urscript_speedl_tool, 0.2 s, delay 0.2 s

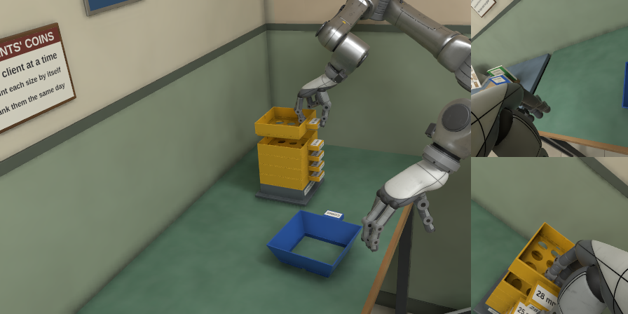R 173 562 1345, 0 100 0, -88 0 47, 32, tips 14 25 134, 26 73 136, 7 74 135, -11 46 60. L 255 566 785, 0 100 0, 98 0 22, 104, tips 9 10 133, 25 -112 135, 6 -113 135, -11 -113 131. Base. Camera 807, -4 44 90, 100 10 0

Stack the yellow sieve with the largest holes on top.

speedl(in_tool([-0.005, -0.004, 0.047, -0.18, -0.14, 0.00]), a=5) # right
rq_move(211) # right
set_thumb([0.000, 0.000, 0.000]) # right
set_index([0.000, 0.000, 0.000]) # right
set_middle([0.000, 0.000, 0.000]) # right
set_ring([0.000, 0.000, 0.000]) # right
speedl(in_tool([0.000, 0.000, 0.000, 0.00, 0.00, 0.00]), a=5) # left
rq_move(0) # left
set_thumb([0.000, 0.000, 0.000]) # left
set_index([0.000, 0.000, 0.000]) # left
set_middle([0.000, 0.000, 0.000]) # left
set_ring([0.000, 0.000, 0.000]) # left
set_base([0.000, 0.000, 0.00])
